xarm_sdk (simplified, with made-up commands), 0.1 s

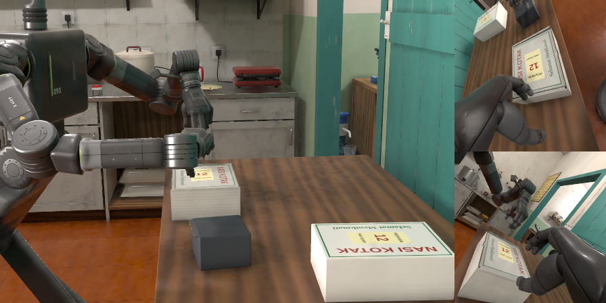R 503 -154 169, -10 66 -75, -10 74 67, 50, tips 15 14 125, 24 79 126, 6 79 126, -10 40 66, -22 39 59. L 391 161 161, -11 13 -99, -65 74 17, 65, tips 15 -6 124, 24 -87 125, 6 -87 125, -10 -40 66, -21 -39 60. Base. Camera 973 -1507 543, -27 93 -24, 96 27 -1
right.set_servo_cartesian([502.6, -154.4, 169.1, 138.3, -0.3, -172.1])
right.set_gripper_position(445)
right.move_thumb(15.2, 13.7, 124.6)
right.move_index(23.9, 78.9, 125.5)
right.move_middle(6.4, 78.9, 125.6)
right.move_ring(-10.0, 40.0, 65.7)
right.move_little(-21.6, 39.4, 59.2)
left.set_servo_cartesian([391.0, 160.7, 160.7, 170.3, 0.3, -139.1])
left.set_gripper_position(578)
left.move_thumb(15.3, -6.5, 124.5)
left.move_index(23.5, -87.0, 125.4)
left.move_middle(6.1, -86.6, 125.2)
left.move_ring(-9.7, -40.3, 66.3)
left.move_little(-21.3, -39.0, 59.7)
base.move(0.0, 0.0, 0.0)

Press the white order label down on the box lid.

right.set_servo_cartesian([502.6, -153.8, 169.1, 138.3, -0.3, -172.1])
right.set_gripper_position(446)
right.move_thumb(14.9, 13.2, 124.7)
right.move_index(24.0, 79.0, 125.5)
right.move_middle(6.3, 78.7, 125.5)
right.move_ring(-10.0, 40.0, 65.8)
right.move_little(-21.4, 39.4, 59.3)
left.set_servo_cartesian([365.7, 205.8, 180.1, 169.9, 0.0, -139.2])
left.set_gripper_position(579)
left.move_thumb(15.2, -7.0, 124.5)
left.move_index(23.5, -86.6, 125.4)
left.move_middle(6.1, -86.6, 125.1)
left.move_ring(-10.6, -39.9, 65.8)
left.move_little(-20.6, -39.0, 59.5)
